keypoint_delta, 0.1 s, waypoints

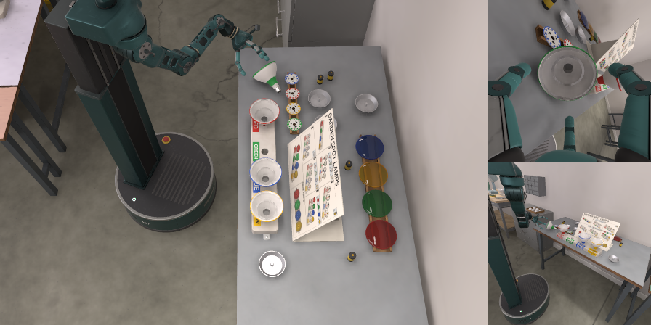R 14 1666 1390, 57 38 -73, -56 -47 -69, 135, tips 0 -76 153, 66 38 152, -65 38 152. Base. Camera 1741, -2 88 47, 100 3 0

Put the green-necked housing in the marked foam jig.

R514506491502504505496501498t500500500i500500501m500500501 B500500500
